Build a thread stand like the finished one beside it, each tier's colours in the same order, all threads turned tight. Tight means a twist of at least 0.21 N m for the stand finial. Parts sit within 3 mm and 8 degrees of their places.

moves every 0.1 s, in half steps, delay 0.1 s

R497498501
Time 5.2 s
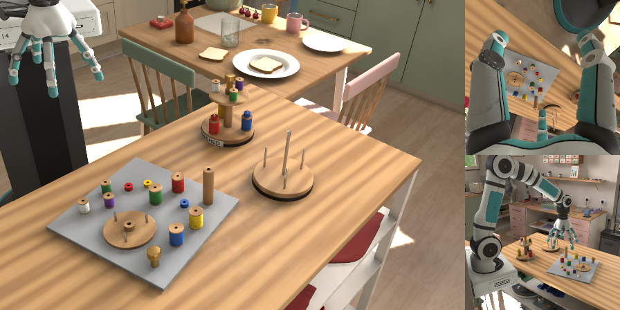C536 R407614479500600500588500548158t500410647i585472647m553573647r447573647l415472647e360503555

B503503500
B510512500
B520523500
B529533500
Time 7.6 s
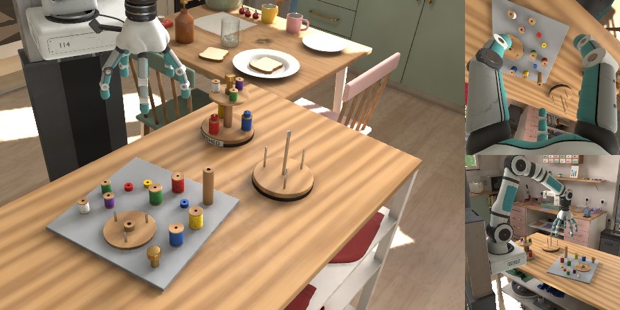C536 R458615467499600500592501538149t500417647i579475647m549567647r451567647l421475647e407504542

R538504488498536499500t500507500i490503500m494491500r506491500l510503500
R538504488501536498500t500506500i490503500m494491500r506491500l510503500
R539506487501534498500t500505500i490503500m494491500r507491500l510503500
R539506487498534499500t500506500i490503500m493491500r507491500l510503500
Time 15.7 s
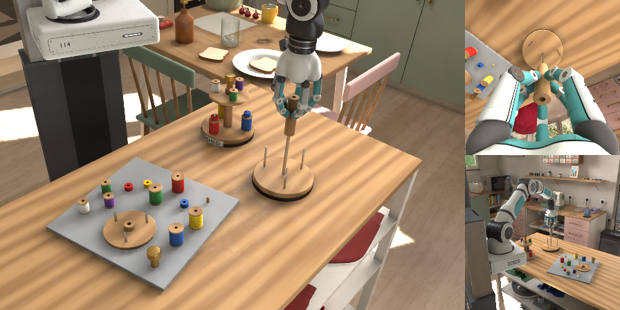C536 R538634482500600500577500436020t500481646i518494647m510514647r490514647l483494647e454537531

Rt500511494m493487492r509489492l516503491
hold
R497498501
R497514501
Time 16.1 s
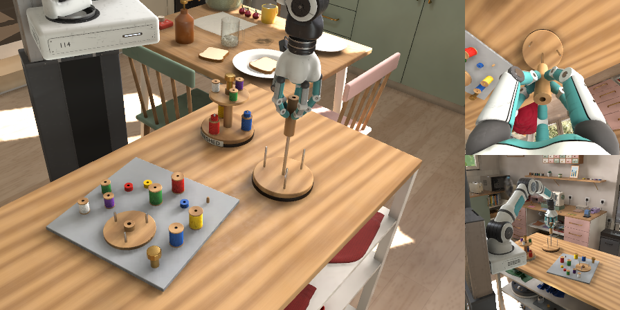C536 R537635483500600500577500436020t500481646i518494647m510514647r490514646l483494647e454537531

R497534501
R497556501
R498570499
R497578501
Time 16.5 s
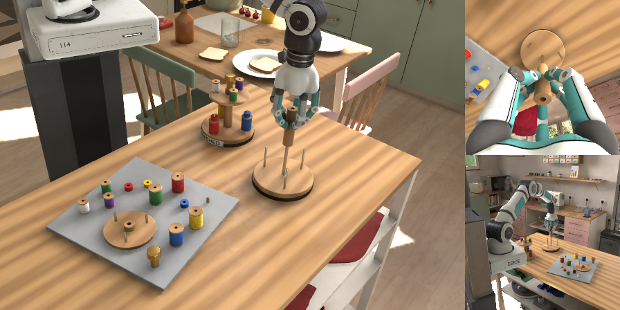C536 R538644483500600500577500436020t500481646i518494647m511515647r490514646l483494647e455540530

R497578501
R498568503
R498558503
R497542501
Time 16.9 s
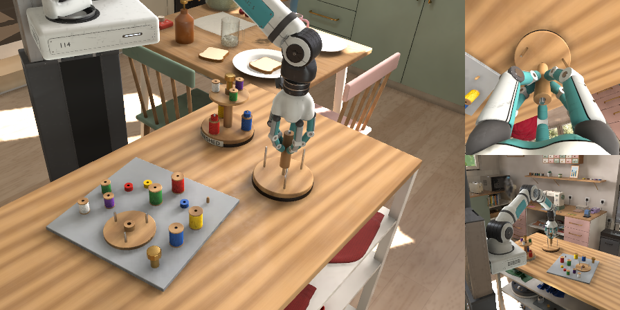C536 R538660483500600500577500436020t500481646i518494647m511515647r490514646l483494647e459548528

R497528501
R496512502
hold
hold
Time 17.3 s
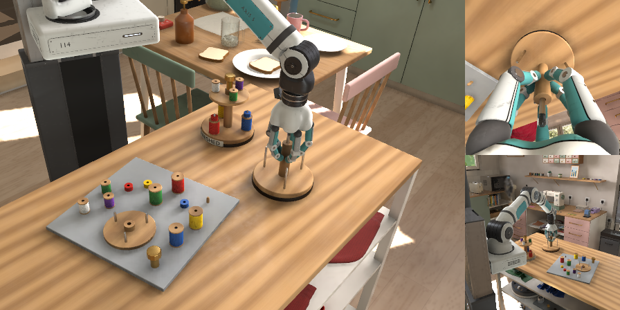C536 R538666483500600500577500436020t500481646i518494647m511515647r490514646l483494647e461552527

R499498502500502500500t500508496i488505493m495489494r506491494l512502493
Rt500503499i496502498m498496498r502497498l504501498
Rt500499500i501500500m500501500r500501500l499500500
hold
Rt500499500i501500500m501500500r500501500
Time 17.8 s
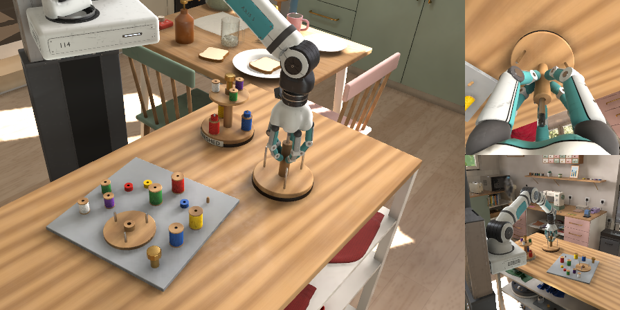C536 R538666483500600500577500436023t500480647i519494647m511516647r489515647l481494647e461552527

Ri501500500m501500500l500499500
Rt500497500i503499500m502502500r499502500l498499500
R497492501t500492499i506498499m505506499r495506499l493497499
R497478501t500489500i509497500m506508500r493509500l488496499
R497460501t500493500m505507500l491497500
R496436500l495499500
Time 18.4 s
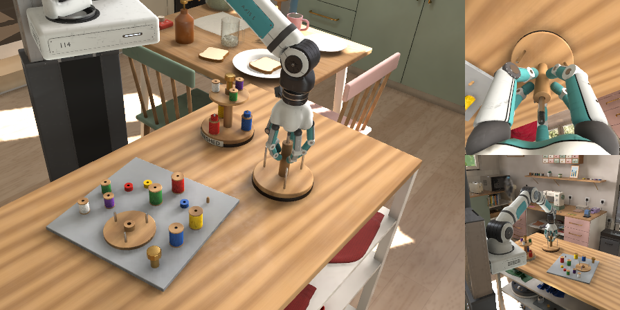C536 R538664483500600500577500436036t500473646i524492646m515520646r485520646l476492646e460551527

R493416500
R487412499500502500500
R474420496500504500500
R454438490500508500500
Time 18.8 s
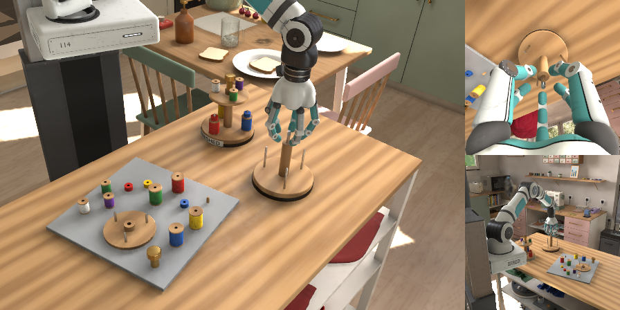C536 R537648483500600500576500435045t500469646i529491647m518525647r482525647l471491646e456542529

R437456487500510500500
R419482483500512500500
R407502480500514500500
R401520478500514500500
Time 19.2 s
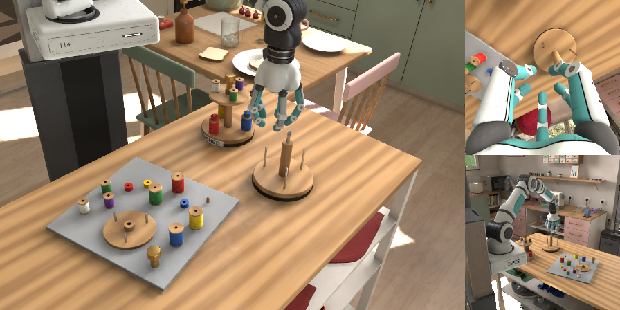C536 R524639480500600500571499430045t500469646i529490647m518525647r482525647l471491646e447531530

R401530478499514502500
R401540478501514503500
R402544479502516501500
R405546479500516500500
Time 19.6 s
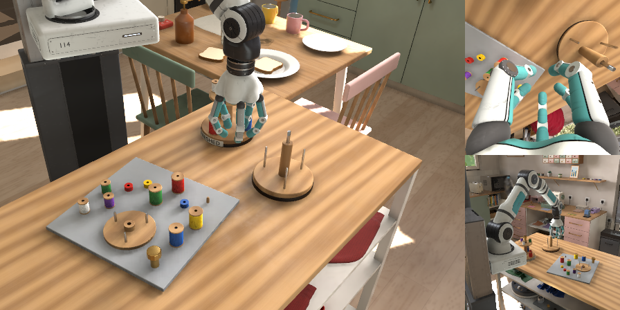C536 R503646475500600500563500423045t500469646i529490647m518525647r482525647l471491646e438524528

R407546480498514499500
R408548481500514500500
R415546482499512502500
R430542485499508502500
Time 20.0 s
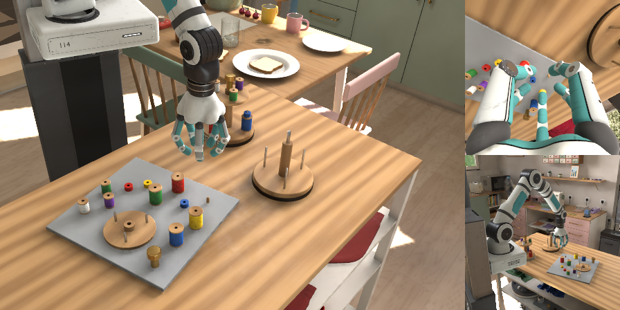C536 R483656470501600500554500416045t500469646i529490647m518525647r482525647l471491646e432523523

R448536489500506500500
R470532495
R485526498
R494514501
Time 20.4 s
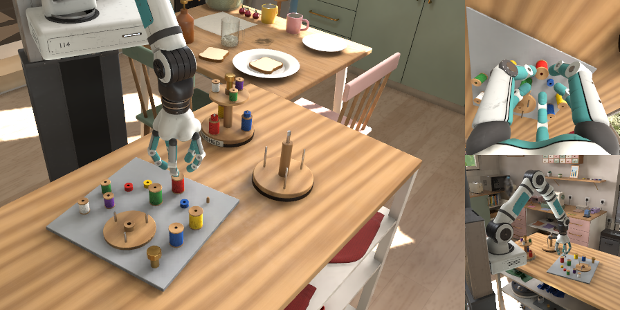C536 R472665467500600500550500413045t500469646i529490647m518525647r482525647l471491646e430525519

hold
hold
hold
R498508499
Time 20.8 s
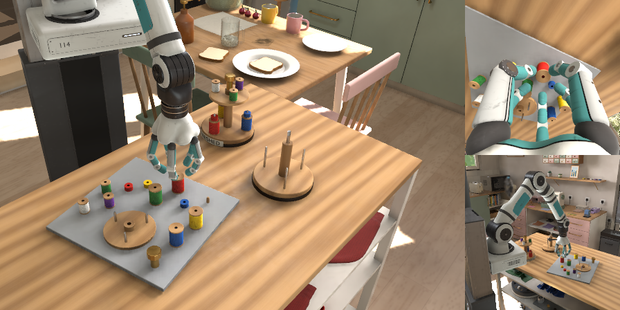C536 R471667467500600500550500414045t500469646i529490647m518525647r482525647l471491646e430526518

R498520499
R498530499
R497530501
R497524501
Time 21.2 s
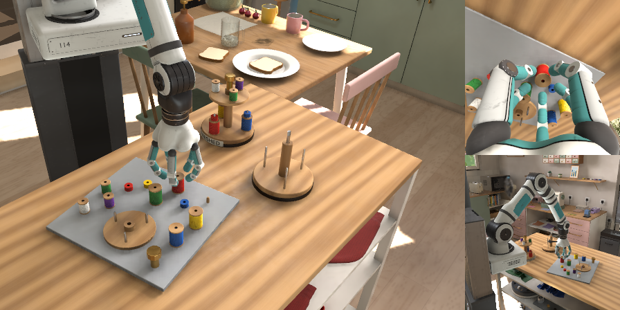C536 R471672467500600500550500414045t500469646i529490647m518525647r482525647l471491646e432528516

R499516502
R499508502
hold
R497498501
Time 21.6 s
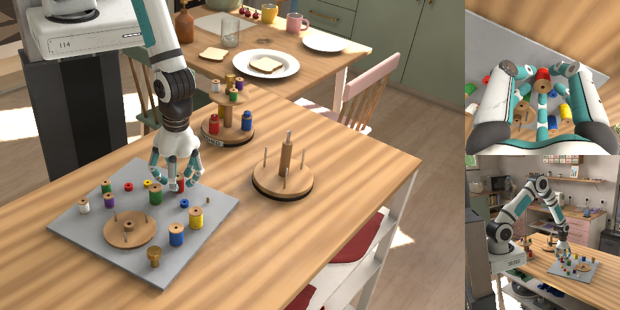C536 R471676467500600500550500414045t500469646i529490647m518525647r482525647l471491646e433531514

hold
Rt500501500i497501499m499498499r502498499l501500500
Rt500505500i494502499m497495499r503495499l504501500
Rm497496500
Rt500505500i495502500m497497500r503496500l504501500
Rt500505500i496501500m497497500r502497500l504501500
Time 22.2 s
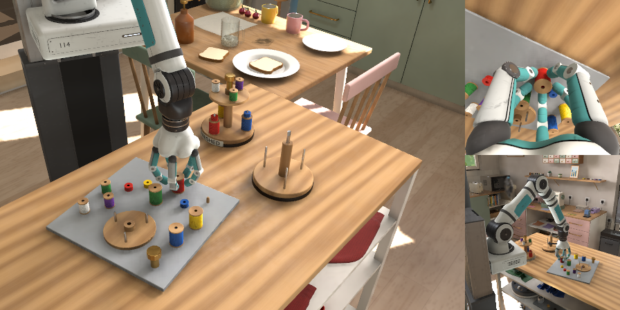C536 R471676467500600500550500414036t500474646i524492646m515521646r484521646l474492646e433531514

Rt500505500i496501500m497496500r503497500l504501500
Rt500505500i496501500r503497500l504501500
Rt500501500i496502500m498496500r503497500l504502500
Rt500499500i501500500m501500500r500501500l504502500
